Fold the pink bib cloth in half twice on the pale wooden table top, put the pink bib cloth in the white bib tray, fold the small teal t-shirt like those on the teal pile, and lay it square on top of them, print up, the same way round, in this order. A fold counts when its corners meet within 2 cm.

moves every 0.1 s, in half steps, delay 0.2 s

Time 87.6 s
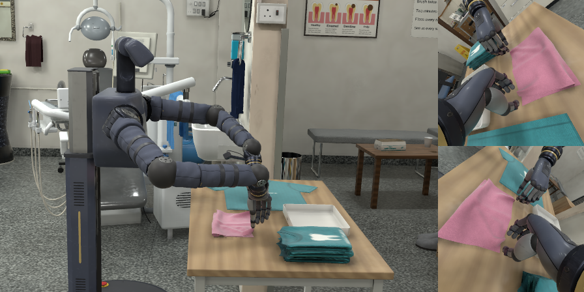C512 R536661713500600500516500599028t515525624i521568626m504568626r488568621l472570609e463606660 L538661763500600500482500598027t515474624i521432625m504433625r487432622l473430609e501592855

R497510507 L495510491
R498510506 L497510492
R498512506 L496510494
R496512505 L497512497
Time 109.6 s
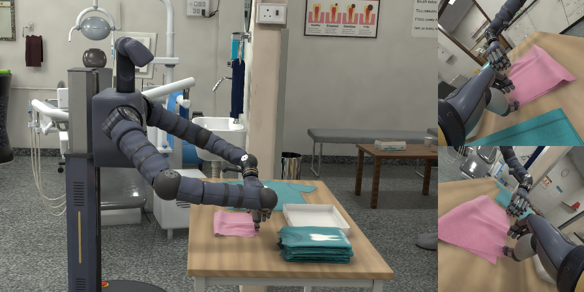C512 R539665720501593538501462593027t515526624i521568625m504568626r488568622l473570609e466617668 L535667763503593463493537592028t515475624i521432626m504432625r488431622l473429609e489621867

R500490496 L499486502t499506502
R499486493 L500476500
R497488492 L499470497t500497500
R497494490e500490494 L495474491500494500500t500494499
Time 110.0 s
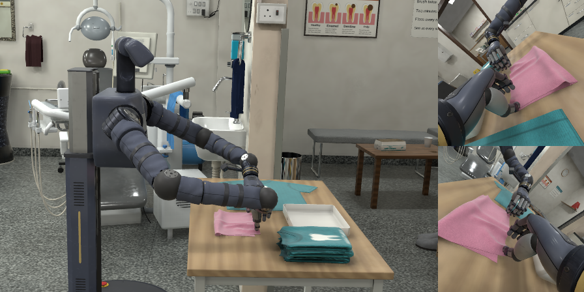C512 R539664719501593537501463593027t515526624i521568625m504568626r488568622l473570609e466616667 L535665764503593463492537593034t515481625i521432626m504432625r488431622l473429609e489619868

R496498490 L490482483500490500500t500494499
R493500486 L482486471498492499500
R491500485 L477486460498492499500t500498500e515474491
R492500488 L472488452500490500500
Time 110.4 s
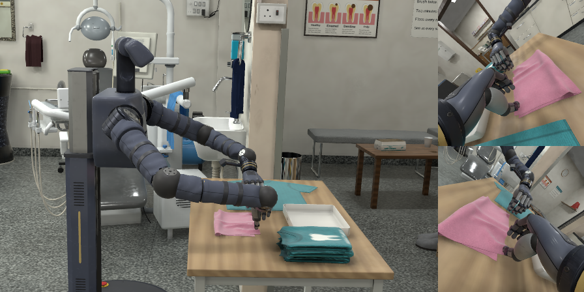C512 R538662717501593538501462593027t515526624i521568625m504568626r488568622l473570609e465615665 L534660761505593463488537592029t515476625i521432626m504432625r488431622l473429609e491616868

R494500489 L470490447500490500500
R494502489 L465492443500490500500
R493502491 L463494442500490500500
R492500493 L462494439499492502500
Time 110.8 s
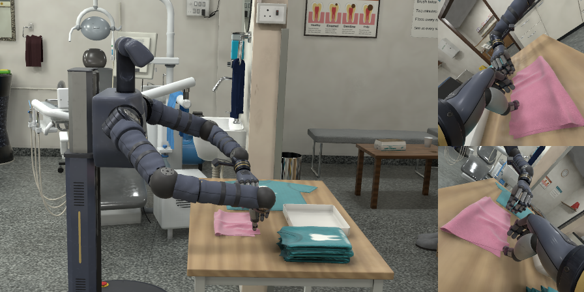C512 R536662714501593538501462593027t515526624i521568625m504568626r488568622l473570609e463615664 L528658750508593463482537591027t515474625i521432626m504432625r488431622l473429609e495609862

R494500493 L464496440499490502500
R495502496 L470496442500490500500
R496502498 L472498446500492500500
R498502499 L474500446
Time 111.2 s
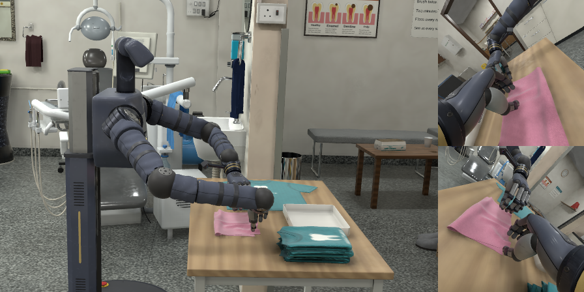C512 R535663712501593538501462593027t515526624i521568625m504568626r488568622l473570609e462614663 L520657737509593464475537589027t515474625i521432626m504432625r488431622l473429609e495615853

R498502499 L474500446499498497500
R498504499 L473502444
R500504500 L474502442
R500506500 L473504444
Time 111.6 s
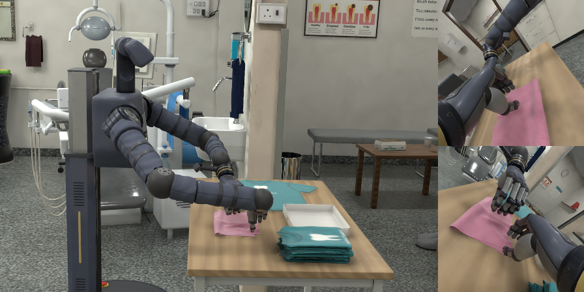C512 R535663712501593538501462593027t515526624i521568625m504568626r488568622l473570609e461615663 L514657724511593464473538588027t515474625i521432626m504432625r488431622l473429609e494621841

R499508502 L476504447
R499508502 L478506452
R500508500 L482508458
R500510500 L489510469
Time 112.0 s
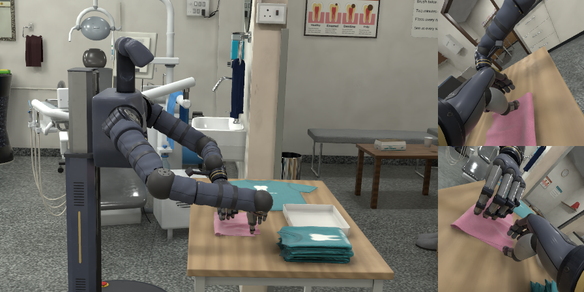C512 R534665712501593538501462593027t515526624i521568625m504568626r488568622l473570609e462615663 L509658712511593464473538589027t515474625i521432626m504432625r488431622l473429609e491624830

R499510502 L493514480e496502479
R499510502 L496518490
R500508500 L498518495
R500506500 L499512497
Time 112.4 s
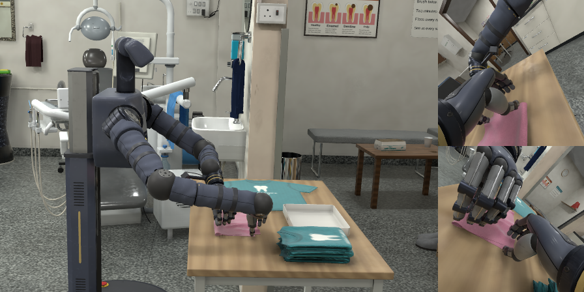C512 R534667712501593538501462593027t515526624i521568625m504568626r488568622l473570609e462616664 L506660706511593464473538589027t515474625i521432626m504432625r488431622l473429609e490625825

hold
hold
Rt499498500
hold
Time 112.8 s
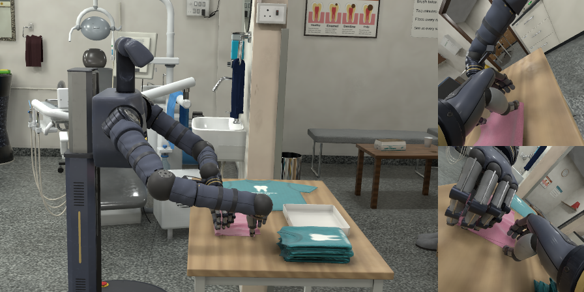C512 R535667712501593537501463593026t515527624i521568625m504568626r488568622l473570609e462616664 L506662705512593464473538588027t515474625i521432626m504432625r488431622l473429609e489626824

Rt499498501 L500504500
Rt499497501 L500508500
L500508500
L500508500
L500508500
L497508501
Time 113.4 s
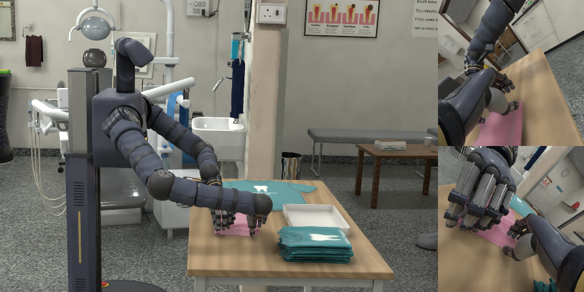C512 R534667712501593537501463593026t515527624i521568625m504568626r488568622l473570609e462616664 L506664705512593464473538588027t515474625i521432626m504432625r488431622l473429609e489627824

Rt499496501 L497508501
L497508501
Rt498496501 L497508501
L496508500
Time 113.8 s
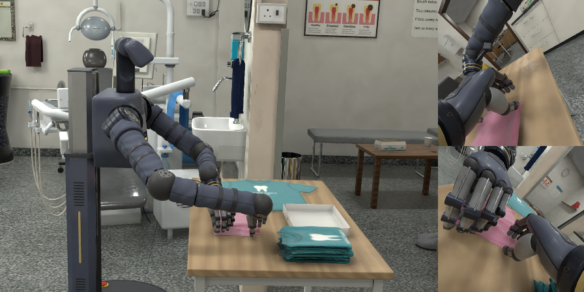C512 R534667712501593537501463593026t515527624i521568625m504568626r488568622l473570609e462616664 L506666706512593464473538588027t515474625i521432626m504432625r488431622l473429609e488628824

L494506500
L494504500
Rt498496500 L494502500
L494502500t501501500
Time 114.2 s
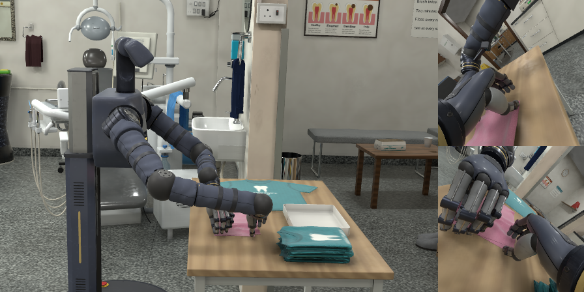C512 R534667712501593537501463593026t515526625i521568625m504568626r488568622l473570609e462616664 L504667706512593464473538588027t514474624i521432626m504432625r488431622l473429609e487629825

L492502499
Rt498495500 L492502499
L492502499
L492502499t502502500
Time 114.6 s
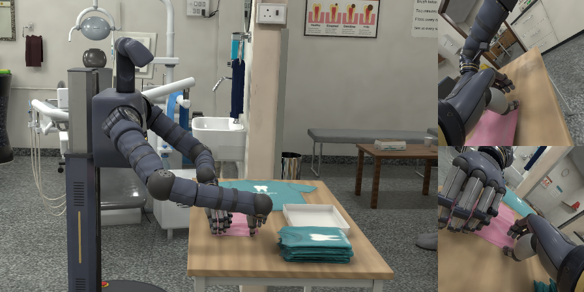C512 R534667712501593537501463593026t515526624i521568625m504568626r488568622l473570609e462616664 L503667706512593464473538588026t514473624i521432626m504432625r488431622l473429609e486630825

L492502499
Rt498496501 L492502499t502503501
L492502499t501503501
L494502500
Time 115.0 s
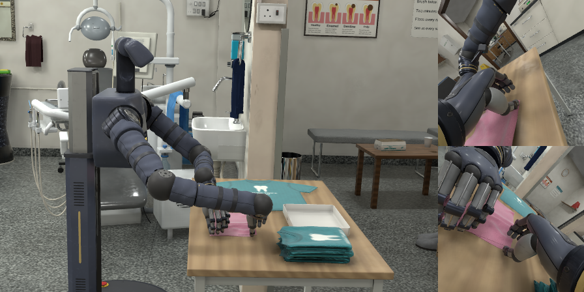C512 R534667712501593537501463593027t515526624i521568625m504568626r488568622l473570609e462616664 L501667705512593464473538588026t515473624i521432626m504432625r488431622l473429609e486631824

hold
Rt498495501 L500502500t501503501
Lt501504501
hold
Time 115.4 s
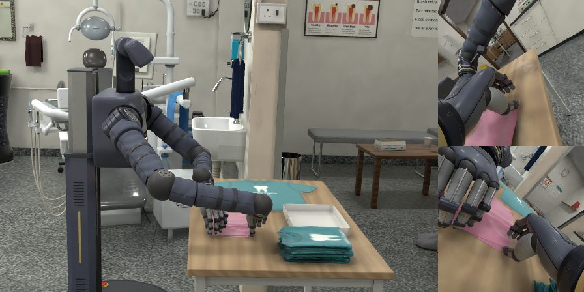C512 R534667712501593537501463593027t515526624i521568625m504568626r488568622l473570609e462616664 L499667705512593464473538588026t515473624i521432626m504432625r488431622l473429609e485632824

Rt499501501i500497501m500497500r500497500l500497500 L500502500t500501500i500501500r500504500l500504500
R501500498t500503500i500499500m500498499 L500494500t500493498i500505499m500502499r500507500l500507500
R500494500t501515496i500493498m500494498 L502482501t500498500i500503500m500503500r500503500l500503500
R500486500t503527490i500486495m500492497 L502472501t501490498i500505499m500503499r500504500l500503500
R500482500t500499501i500500501m500500501 L502468501502500501500t502483495i500509498m500505499l500502500
R499484502497500501500m500503501 L505472504506502502500t500498500i500502500m500501500
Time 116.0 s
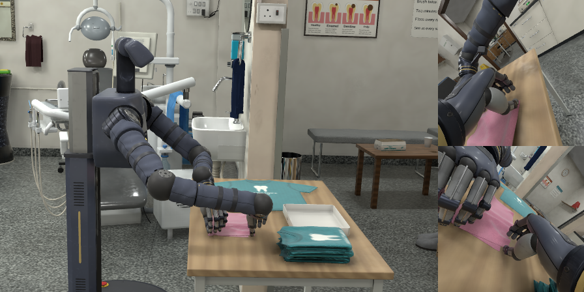C512 R535666712501593537501463593014t515534623i521563624m504563624r488565622l472567609e462616664 L500664705511593464473538588020t515470624i521436625m504434625r488436622l473434609e486631825

R499490502493502501500t498484505 L509480510507504503500t499507502i500497501m500499501r500497500l500497500
R501492503491504501500 L515486521509504504500
R501492503491504501500t500498500 L521488532510504502500e526460521
R501494503491502501500 L529488540510504502500
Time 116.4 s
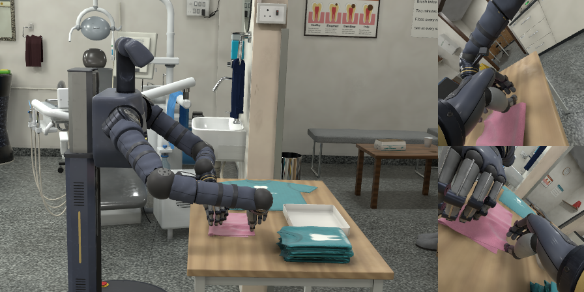C512 R534664712500594534502466594020t515530624i521565626m504565625r488565622l472567609e461614662 L501659707509594468474533590015t515467624i521438625m504436625r487437622l473435609e490624826

R500494504492502499500 L535490547510504502500t500501500
R502496505492502499500 L535492551509504504500t500501500
R502496505491504501500 L538494554509504504500
R502496505491504501500 L540494555510506502500
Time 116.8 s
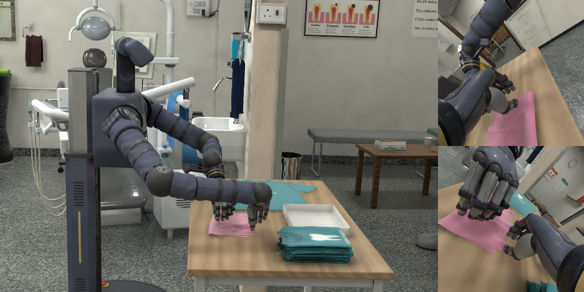C512 R535662712501596528504472596021t515529624i521565626m504565625r488565622l472567609e461612662 L508657717507597475476526593020t515470624i521436625m504435625r487435622l473432609e495616833

R501496503491502501500 L540496555510506502500
R501498503491502501500 L537496552510504502500
R502498505491504501500 L536498549510504502500
R502498505491504501500 L534500548509504504500
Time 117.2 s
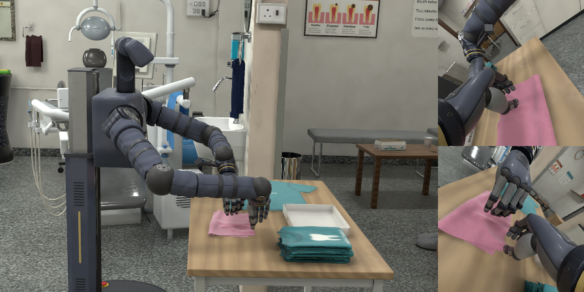C512 R535662713501598521506479598021t515529624i521565626m504565625r488565622l472567609e461611661 L516656729504598482479519596020t515471624i521436625m504435625r487435622l473432609e498611841

R500498504491504501500 L534500548507504503500
R500500504491504501500 L534502548508504501500
R500502504493504501500 L535504551508502501500
R500500506494506500500e502490496 L535506553506502500500
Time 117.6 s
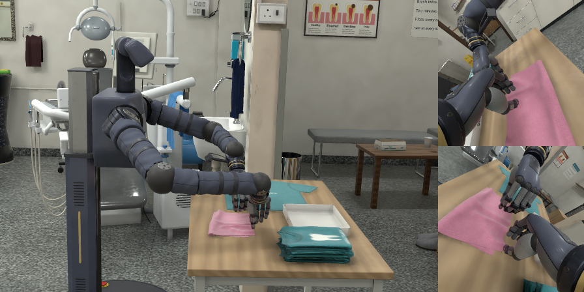C512 R536661714501599514509486599021t515529624i521565626m504565625r488565622l472567609e462610661 L524656740502599488482512598020t515471624i521436625m504435625r487435622l473432609e499608847

R502500505492506499500 L535508553506504500500
R502500505491504501500 L533510550508504501500
R501502507493504501500 L531512545508502501500
R500502506491506501500 L530512538506502500500e500494511
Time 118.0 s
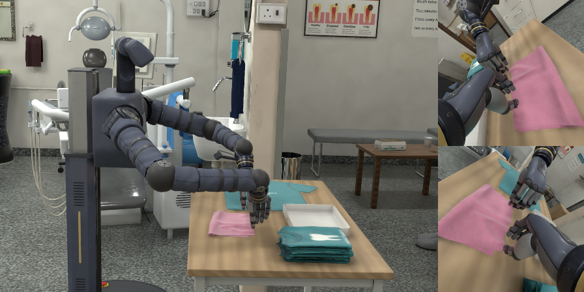C512 R536662715501600508513492599021t515529624i521565626m504565625r488565622l472567609e462608661 L531657752501600493484507599020t515471624i521436625m504435625r487435622l473432609e498607852

R500502504491506501500 L524514531506504502500e500496506
R502502505493504501500 L518516520506504502500
R502506505495502502500 L513518512504502500500
R501510503 L507518505
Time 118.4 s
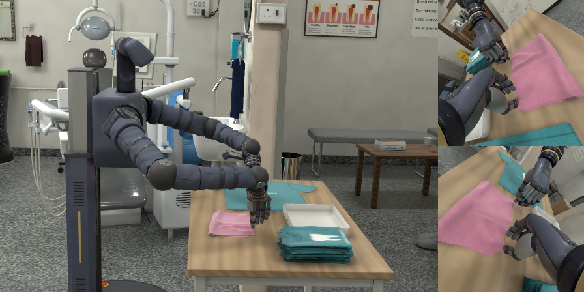C512 R536662715500600502517498598021t515529624i521565626m504565625r488565622l472567609e463607661 L537660760500600498486502599020t515471624i521436625m504435625r487435622l473432609e498607854

R502512501 L503518503
R500508500 L500512500
L500504500
hold
